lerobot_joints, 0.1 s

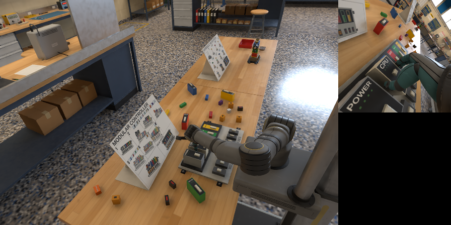R joints -84 75 -75 121 46 52 74, 395 3 75, 1 0 -100, 1 -100 0, 42, tips 12 12 104, 17 66 105, 3 67 104. Torso joints 583. Base. Camera 121 745 889, 40 -70 -60, -89 -45 -7
{"j1.pos": -83.5, "j2.pos": 74.6, "j3.pos": -75.3, "j4.pos": 121.5, "j5.pos": 45.9, "j6.pos": 52.5, "j7.pos": 73.6, "grip.pos": 52, "thumb_x.pos": 11.8, "thumb_y.pos": 12.0, "thumb_z.pos": 103.9, "index_x.pos": 16.6, "index_y.pos": 66.2, "index_z.pos": 104.7, "middle_x.pos": 3.0, "middle_y.pos": 66.8, "middle_z.pos": 104.0, "t1.pos": 583.2, "forward.pos": 0.0, "left.pos": 0.0, "turn_left.pos": 0.0}

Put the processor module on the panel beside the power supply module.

{"j1.pos": -83.8, "j2.pos": 74.3, "j3.pos": -75.6, "j4.pos": 121.7, "j5.pos": 45.6, "j6.pos": 52.7, "j7.pos": 73.5, "grip.pos": 36, "thumb_x.pos": 11.8, "thumb_y.pos": 11.0, "thumb_z.pos": 103.9, "index_x.pos": 16.6, "index_y.pos": 67.2, "index_z.pos": 104.7, "middle_x.pos": 2.0, "middle_y.pos": 66.8, "middle_z.pos": 104.0, "t1.pos": 582.7, "forward.pos": 0.1, "left.pos": -0.1, "turn_left.pos": 0.0}
